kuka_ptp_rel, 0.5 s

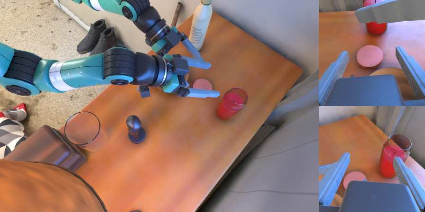R joints -38 25 88 16 -53 -16, 436 213 124, 54 70 -47, 79 -61 0, 74. L joints 6 -19 128 2 -49 -2, 377 234 65, 87 7 -49, 8 -100 0, 80. Torso joints 581. Base. Camera 522 -81 600, -25 29 -92, 73 68 1

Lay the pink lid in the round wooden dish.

R: PTP_REL {A1 -5.68, A2 2.26, A3 -8.20, A4 -11.71, A5 -0.27, A6 12.09}
L: PTP_REL {A1 8.16, A2 -20.22, A3 8.39, A4 -0.49, A5 12.15, A6 0.32}
